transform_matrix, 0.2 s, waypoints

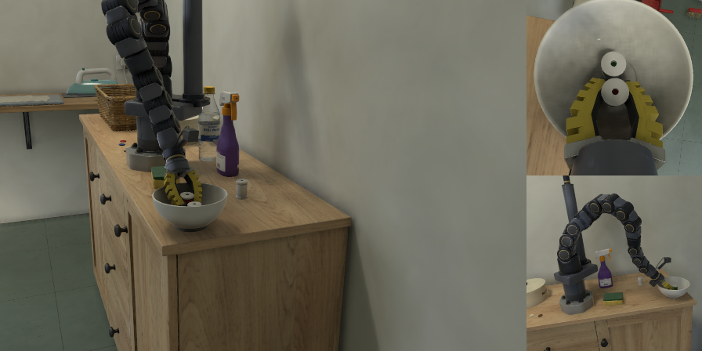R 351 288 47, 44 51 -74, 76 -64 1, 16. Camera 1244 775 412, -90 -32 -29, -35 94 3
matrix: 0.471 0.765 0.440 0.351 0.568 -0.644 0.512 0.288 0.675 0.008 -0.738 0.047; gripper: 0.016

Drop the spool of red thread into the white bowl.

matrix: 0.472 0.765 0.439 0.350 0.568 -0.644 0.512 0.289 0.675 0.008 -0.738 0.047; gripper: 0.050
